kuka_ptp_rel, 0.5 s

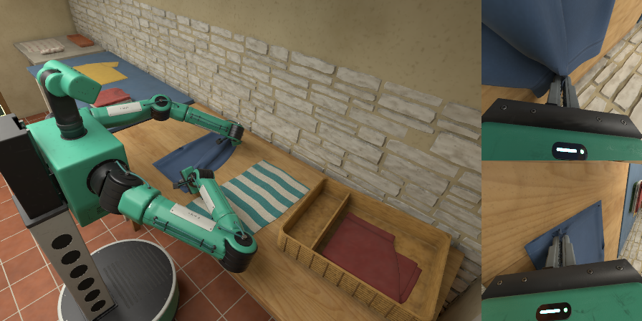R joints 59 64 -79 135 -89 42 -120, 382 -101 26, 0 77 -64, 0 64 77, 4. L joints 91 -12 -119 43 63 -86 35, 805 14 31, 49 59 -64, 21 63 75, 5. Torso joints 520. Base. Camera -120 -947 915, 57 55 -62, 72 -70 4

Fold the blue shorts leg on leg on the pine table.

R: PTP_REL {A1 1.79, A2 -1.99, A3 0.66, A4 0.78, A5 -1.73, A6 1.64, A7 4.53}
R: GRIP(0.0)
L: PTP_REL {A1 0.13, A2 0.50, A3 0.19, A4 0.70, A5 -0.01, A6 0.21, A7 0.46}
L: GRIP(4.7)
